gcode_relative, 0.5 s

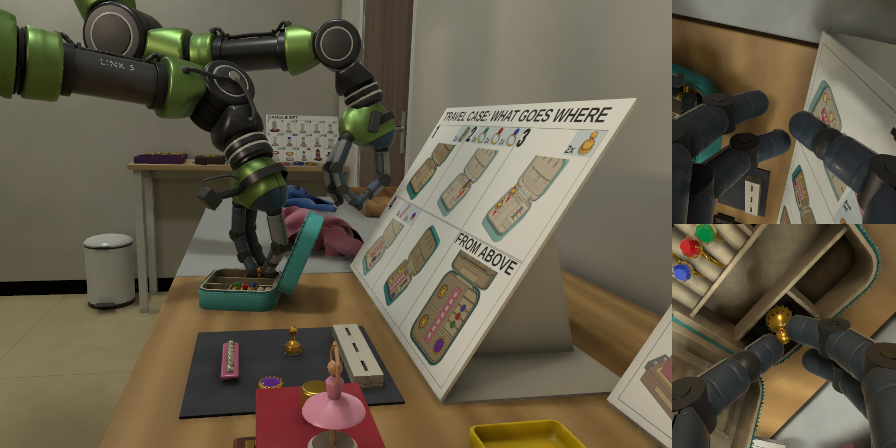R 488 62 840, 2 17 -98, -77 63 9, 6, tips 0 -9 146, 12 10 147, -12 18 146. L 607 166 922, -17 -25 -96, 94 26 -23, 5, tips 0 12 145, 12 -18 147, -12 -2 143. Base. Camera 633 -632 1040, -6 98 -20, 100 7 3

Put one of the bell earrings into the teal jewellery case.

T1 G91 G1 X0.0 Y0.0 Z0.0 A0.0 B0.0 C0.0 S6.2
T1 M100 (thumb) 0.0 -5.6 1.8
T1 M100 (index) 0.0 8.0 2.6
T1 M100 (middle) 0.0 0.9 0.0
